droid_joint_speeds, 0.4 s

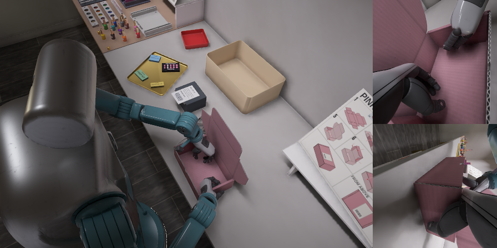R joints 0 24 -19 114 35 -45 -79, 449 -154 23, 71 -10 -70, 11 99 -4, 6, tips 11 35 123, 21 55 123, 5 58 123. L joints 39 10 -52 90 27 -76 12, 455 1 21, -14 12 -98, -74 65 18, 22, tips 15 -29 124, 21 -67 126, 4 -64 125. Torso joints 303. Base. Camera 135 -437 1030, 28 51 -81, 88 -48 1

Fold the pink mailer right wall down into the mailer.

[-0.02, -0.03, 0.08, 0.18, -0.04, -0.20, 0.08, 0.88, -0.008, -0.028, 0.006, 0.000, 0.014, 0.002, 0.001, 0.010, 0.000, 0.21, 0.02, 0.11, 0.42, 0.17, -0.53, 0.14, 0.69, -0.001, 0.013, 0.000, 0.000, 0.014, -0.004, 0.000, -0.014, 0.000, 0.002, 0.000, 0.000, 0.000]
